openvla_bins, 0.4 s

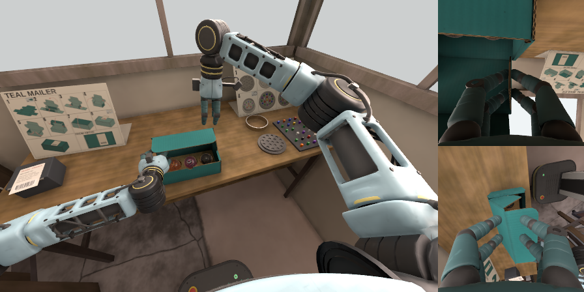R -33 -98 498, -9 73 68, 11 69 -72, 28, tips 19 -22 131, 19 22 131, -19 22 131, -19 -22 131. L -228 31 540, -28 -37 89, -95 25 -19, 0, tips 19 5 131, 19 -8 130, -19 -7 130, -19 6 130. Base. Camera 1351, 0 -69 -73

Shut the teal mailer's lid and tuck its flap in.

102 148 142 114 125 104 63 128 128 128 128 128 128 128 128 128 128 128 128 127 128 128 128 128 128 0 128 129 129 128 129 128 128 128 128 128 129 130 128 128 128
